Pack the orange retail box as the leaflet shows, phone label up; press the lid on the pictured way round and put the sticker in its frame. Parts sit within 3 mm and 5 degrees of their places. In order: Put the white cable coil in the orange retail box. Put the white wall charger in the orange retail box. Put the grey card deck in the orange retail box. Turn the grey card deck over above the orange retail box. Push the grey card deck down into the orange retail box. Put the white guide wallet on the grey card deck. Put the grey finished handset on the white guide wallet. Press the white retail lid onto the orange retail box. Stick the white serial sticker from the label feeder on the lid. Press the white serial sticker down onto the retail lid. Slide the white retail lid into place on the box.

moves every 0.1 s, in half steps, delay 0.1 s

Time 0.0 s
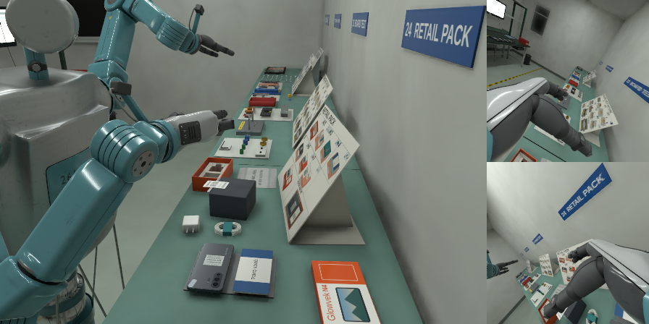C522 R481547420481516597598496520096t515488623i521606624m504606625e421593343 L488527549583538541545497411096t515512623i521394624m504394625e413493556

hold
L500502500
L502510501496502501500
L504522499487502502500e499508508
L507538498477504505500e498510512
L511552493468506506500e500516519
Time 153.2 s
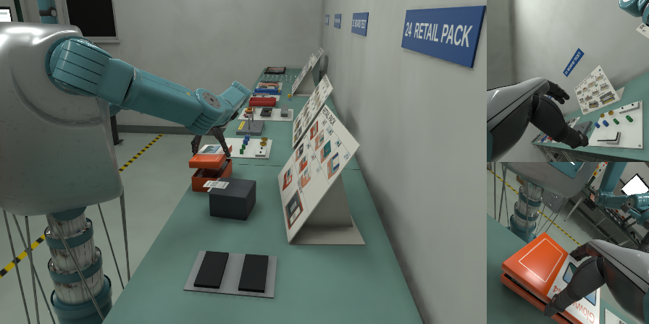C522 R476612545507600493402508517096t515489623i521604624m504603626e477559481 L445584604561570537441572463080t515500625i521406625m504406625e333591565

R500518500
hold
hold
hold
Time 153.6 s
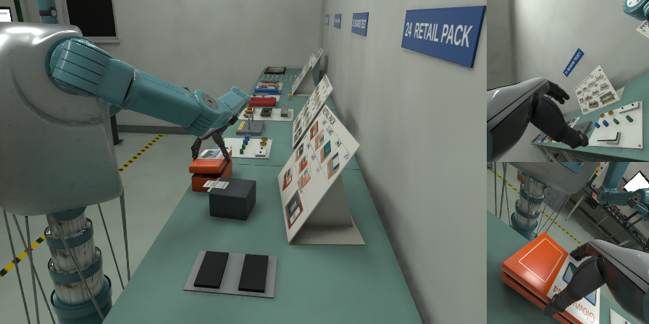C522 R476615545507599493402508517096t515489623i521604624m504603626e476560482 L445584604561570537441572463080t515500625i521406625m504406625e333591565

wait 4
R499508498
R501514497
R503514497
R503508497t501522504m500489501
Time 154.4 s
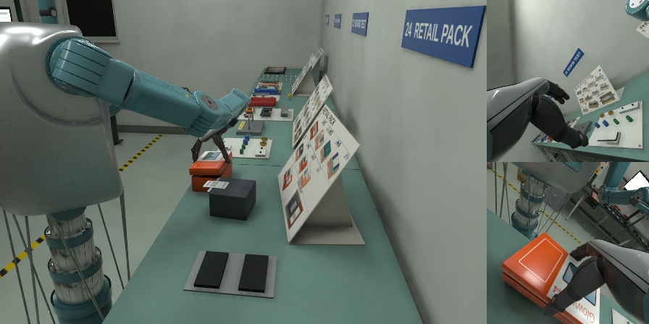C522 R476617545507599493402508517096t515489623i521604624m504603626e476560482 L445584604561570537441572463080t515500625i521406625m504406625e333591565

R502508495503500501500
R505508496504500505500
R505508496506500506500
R503510497506500506500
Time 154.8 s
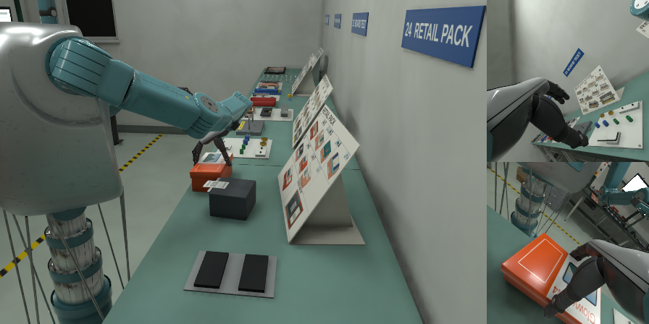C522 R477619544505600495402506517096t515488623i521605624m504603626e476561481 L445584604561570537441572463080t515500625i521406625m504406625e333591565

R502512499504500505500
R500512500501500504500
hold
hold
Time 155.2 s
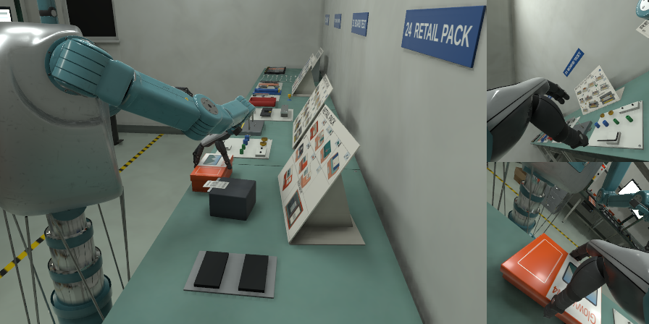C522 R477621544501600497402502517096t515488623i521605624m504603626e476562480 L445584604561570537441572463080t515500625i521406625m504406625e333591565

hold
R500506500
R500512500
R500516500
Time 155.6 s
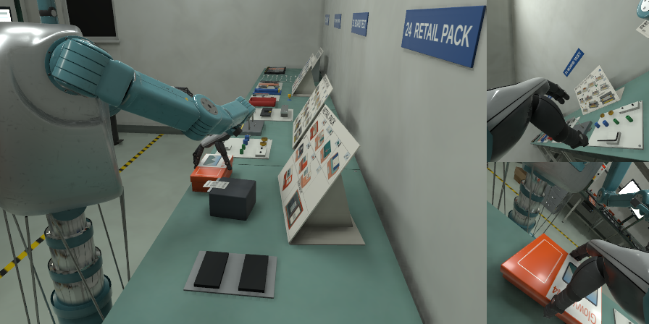C522 R477622544501600498401502517096t515488623i521605624m504603626e475562481 L445584604561570537441572463080t515500625i521406625m504406625e333591565

R500514500
R500510500
hold
hold
R499504498
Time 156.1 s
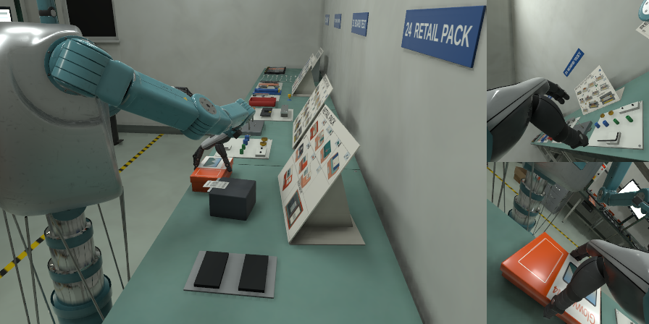C522 R477623544501600498401501517096t515487623i521605624m504603626e474562482 L445584603561570537441572463080t515500625i521406625m504406625e333591565

R501500497
R502496499
R500492500
R500492500
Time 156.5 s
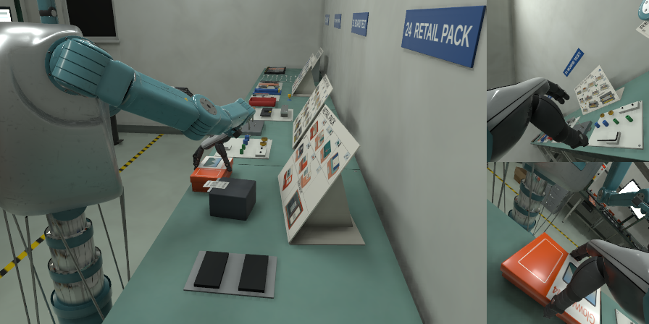C522 R477623544501600497401502517096t515488623i521605624m504603626e475562481 L445584604561570537441572463080t515500625i521406625m504406625e333591565

hold
hold
R500492500
R499486498
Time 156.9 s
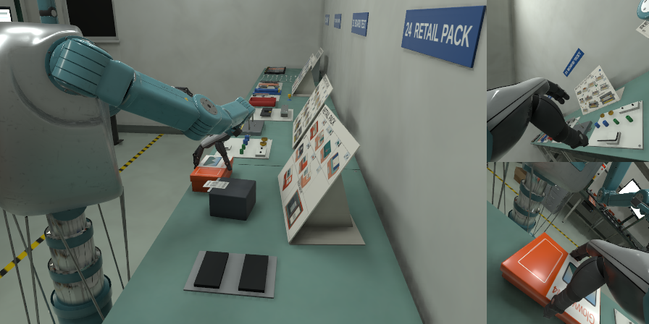C522 R477622544501600497402502517096t515488623i521605624m504603626e475562481 L445584604561570537441572463080t515500625i521406625m504406625e333591565

R499492498
R500504500
R500510500
R500512500
